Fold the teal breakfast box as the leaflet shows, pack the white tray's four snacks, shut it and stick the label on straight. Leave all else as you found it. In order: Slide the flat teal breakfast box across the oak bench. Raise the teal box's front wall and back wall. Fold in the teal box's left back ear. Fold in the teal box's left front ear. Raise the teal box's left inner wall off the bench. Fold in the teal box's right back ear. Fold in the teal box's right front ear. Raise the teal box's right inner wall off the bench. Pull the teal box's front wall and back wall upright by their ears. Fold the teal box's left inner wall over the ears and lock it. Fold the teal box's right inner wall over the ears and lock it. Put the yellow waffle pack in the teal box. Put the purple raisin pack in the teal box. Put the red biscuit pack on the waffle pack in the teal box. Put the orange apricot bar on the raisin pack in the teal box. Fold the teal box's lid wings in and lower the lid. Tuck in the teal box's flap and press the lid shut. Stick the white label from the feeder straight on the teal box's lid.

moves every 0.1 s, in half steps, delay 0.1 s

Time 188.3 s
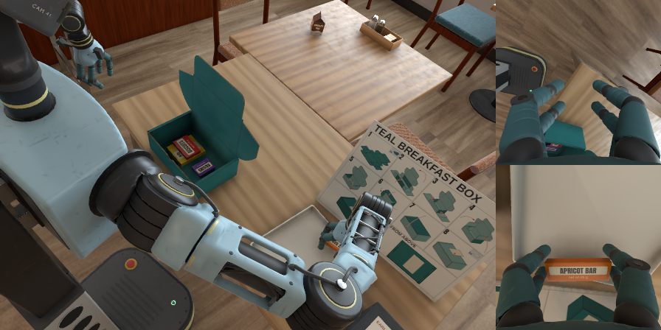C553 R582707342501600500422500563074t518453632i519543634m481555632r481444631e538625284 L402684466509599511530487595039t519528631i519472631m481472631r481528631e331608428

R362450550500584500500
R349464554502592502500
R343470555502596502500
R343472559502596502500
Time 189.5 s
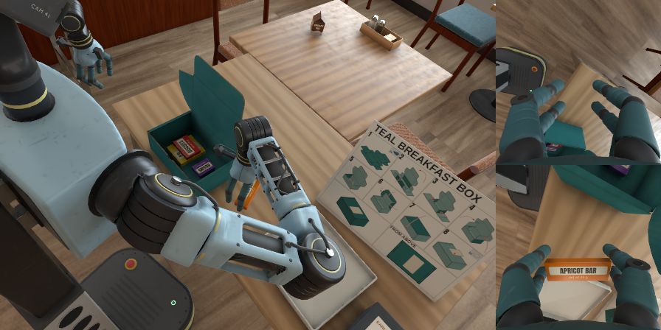C553 R514691378500600499546501589074t518453632i519543634m481555632r481444631e539640307 L402684467509599511530487595039t519528631i519472631m481472631r481528631e331608428

R388494624502540500500
R391498622502538500500e431528648
R395508619502538500500e423516635
R414530595502530500500
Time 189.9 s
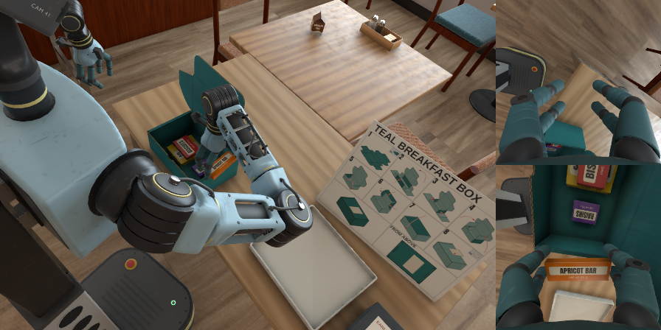C553 R495690400500600499566501575074t518453632i519543634m481555632r481444631e530649334 L402684467509599511530487595039t519528631i519472631m481472631r481528631e331608428

R445560561504520501500
R474582527
R493594507
R500588498
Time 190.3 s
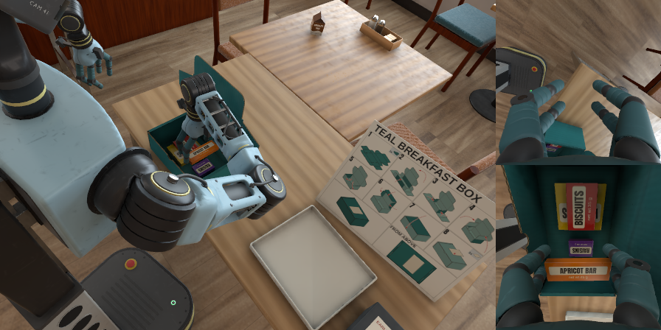C553 R483700413500600499576500565074t518453632i519543634m481555632r481444631e519653346 L402684467509599511530487595039t519528631i519472631m481472631r481528631e331608428

R503572496502500500500
R503552496
R503532496
R503518496
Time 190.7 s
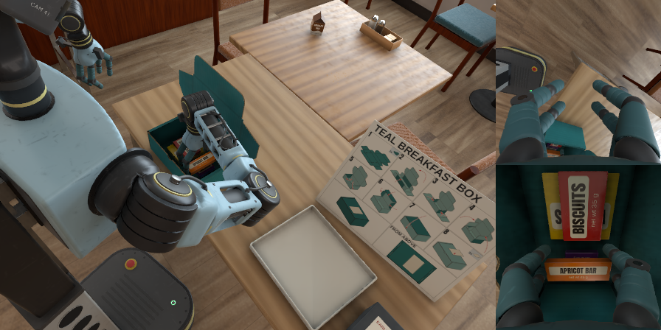C553 R483711413500600499576500565074t518453632i519543634m481555632r481444631e517656345 L402684467509599511530487595039t519528631i519472631m481472631r481528631e331608428

hold
hold
hold
hold
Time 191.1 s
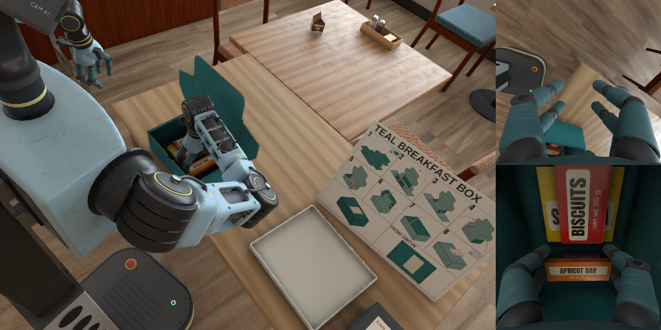C553 R483714413500600500576500565074t518453632i519543634m481555632r481444631e517656345 L402684467509599511530487595039t519528631i519472631m481472631r481528631e331608428

hold
hold
R503498496
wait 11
Rt500496500i500505500m500492502r500508502
Rt500489500i500514499m500501501r500500501
Rt500485499i500519498m500507500r500494500
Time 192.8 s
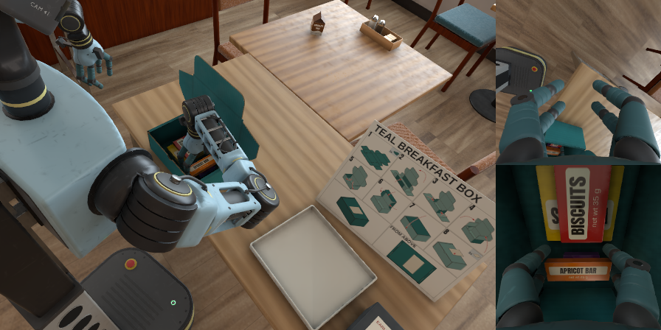C553 R483714413500600500576500565075t518452632i519543634m481556632r481444631e517656344 L402684467509599511530487595039t519528631i519472631m481472631r481528631e331608428

Ri500516497m500508499r500493499
Rt500493499m500507499r500494499
Rm500503499
Rr500499500
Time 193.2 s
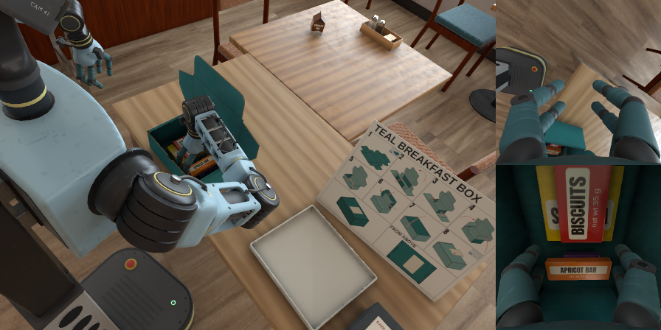C553 R483714413500600500576500565108t518437631i519562632m481563631r481437631e517656344 L402684467509599511530487595039t519528631i519472631m481472631r481528631e331608428

R500498498
R500486498
R501470496
R501440496
R501414496500498500500e516474514
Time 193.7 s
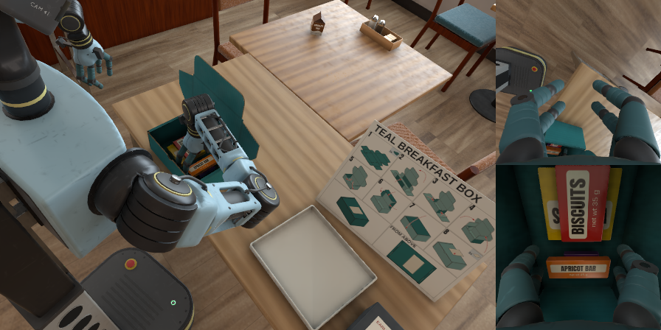C553 R483711413500600500576500565110t518437631i519563631m481563631r481436631e518655344 L402684467509599511530487595039t519528631i519472631m481472631r481528631e331608428

R501394496500490500500e520464519
R503394494498474500500e521460521
R506418487496444499500e522460517
R509452481494412499500
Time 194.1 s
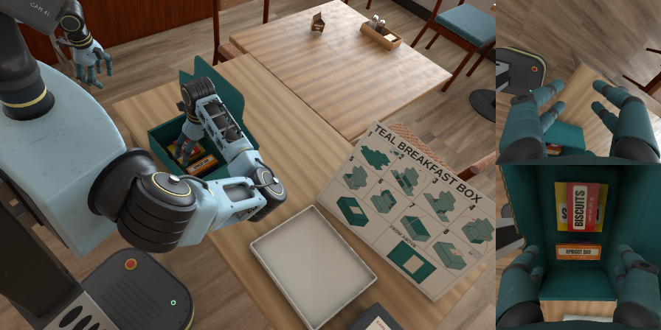C553 R483696413500600500572500569110t518437631i519563631m481563631r481437631e521651346 L402684467509599511530487595039t519528631i519472631m481472631r481528631e331608428

R509476477492392497500
R509486477494384497500
R509490475494382499500
R509490475492382499500
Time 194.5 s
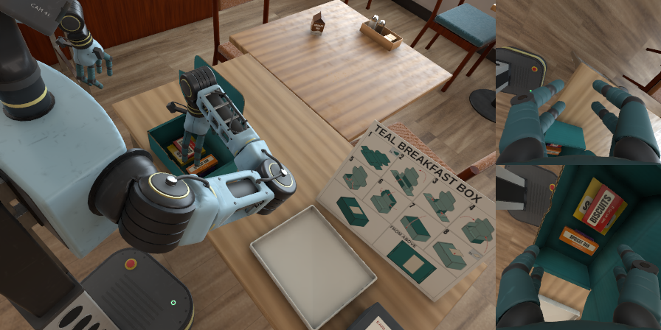C553 R485689410502600498524502597110t518437631i519563631m481564631r481437631e525645347 L402684467509599511530487595039t519528631i519472631m481472631r481528631e331608428

R509490475492382499500
R509490475494382497500
R509490475497382495500
R509490475499382496500
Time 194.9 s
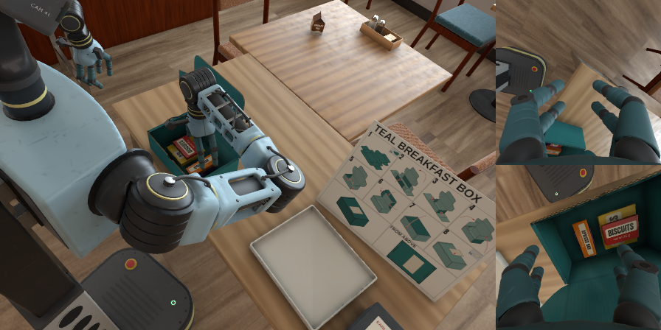C553 R486688405506600497448506585110t518437631i519563631m481564631r481437631e529640345 L402684467509599511530487595039t519528631i519472631m481472631r481528631e331608428

R508490473499382494500e524466485
R510490473499382494500
R510490473499382494500
R509490475499382494500
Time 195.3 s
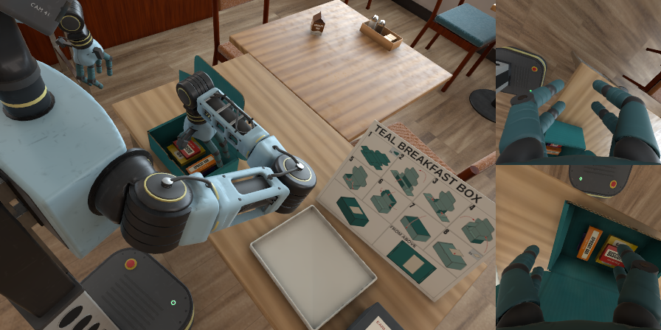C553 R488686402510600502409508540110t518437631i519563631m481564631r481437631e533636343 L402684467509599511530487595039t519528631i519472631m481472631r481528631e331608428

R509490475501384494500
R509490477501392494500
R507492479501414496500
R504494484501438496500
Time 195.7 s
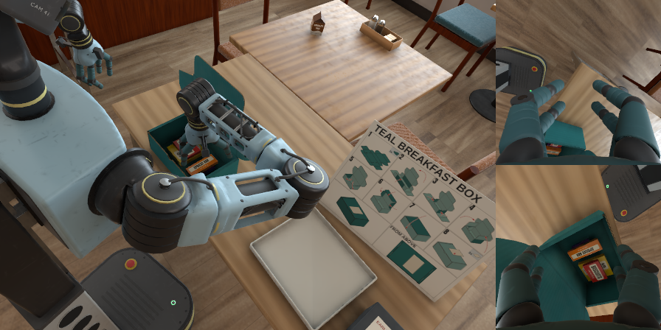C553 R489685398510599509404512473110t518437631i519563631m481564631r481437631e537631338 L402684467509599511530487595039t519528631i519472631m481472631r481528631e331608428

R503498490500466498500
hold
hold
hold
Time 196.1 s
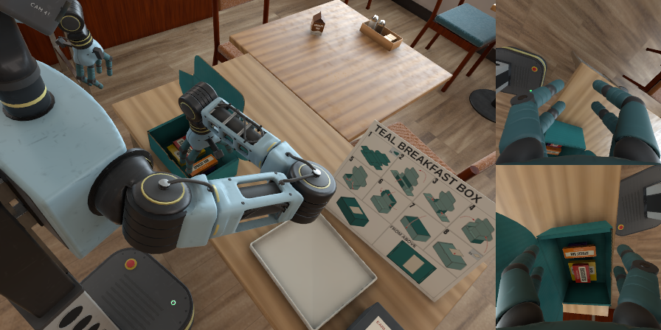C553 R490684397509599511416513448110t518437631i519563631m481564631r481437631e538629335 L402684467509599511530487595039t519528631i519472631m481472631r481528631e331608428

R500498498500500500500
R500490498e500488502 L500490498e502498502
R500478498e500476502 L500476498e502484502
R500462498e500460502 L500460498e502466502
R501446496e500448502 L501446496e502452500
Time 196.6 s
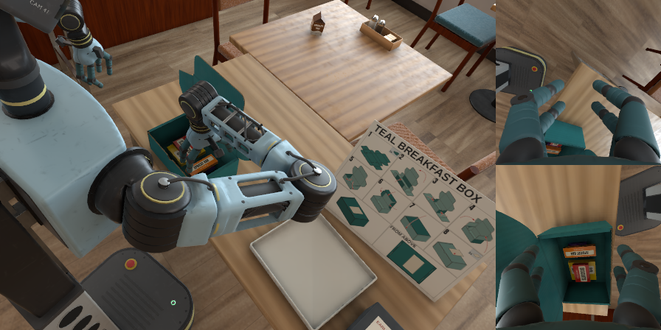C553 R490683397509599511416513447110t518437631i519563631m481564631r481437631e538628335 L402683467509599511530487595039t519528631i519472631m481472631r481528631e331607428

R501432496e502442502 L501432496e500446500
R501438496e500446502 L499438496e500450500
R500444498e500448502 L498444498e500452500
R500450498e500450502 L500450498e502452502
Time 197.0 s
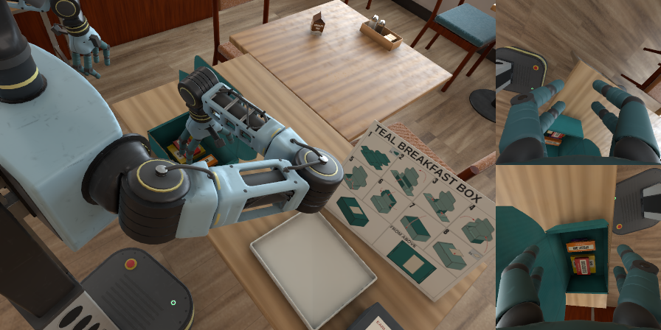C553 R490673397509599511416513447110t518437631i519563631m481564631r481437631e539619335 L402673467509599511530487595039t519528631i519472631m481472631r481528631e331598428

R500454498e500452502 L500452498e502456502
R500456498e500456500 L501454496e502458502
R501454496e498456500 L501452496e502456502
R499450496e500450500 L501448496e502452502
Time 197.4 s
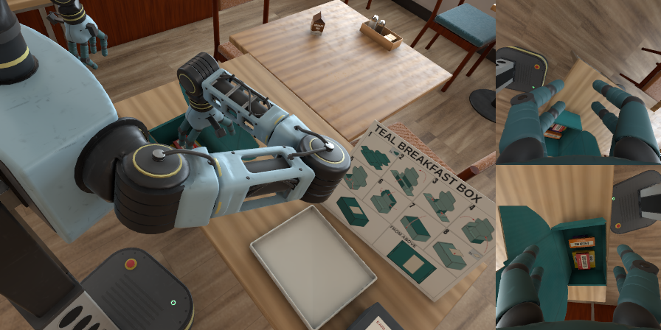C553 R490664397509599511416513447110t518437631i519563631m481564631r481437631e539609335 L402664467509599511530487595039t519528631i519472631m481472631r481528631e331588428

R499450496e500450500 L500448498e502452502
R500452498e500450500 L498452498e502454502
R500460498e498454500 L498460498e503456505
R500474498e498468500 L501474496e503470505
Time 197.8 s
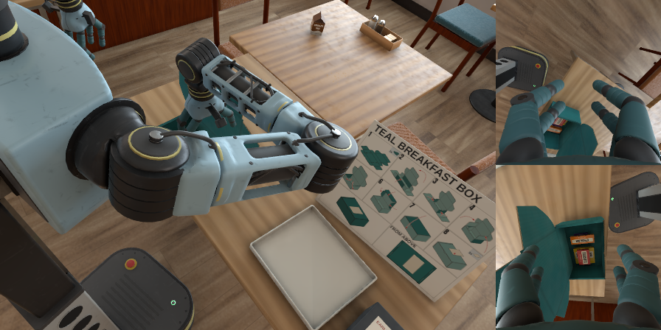C553 R490656397509599511416513447110t518437631i519563631m481564631r481437631e539602335 L402656467509599511530487595039t519528631i519472631m481472631r481528631e331581428

hold
hold
hold
hold
B499495493
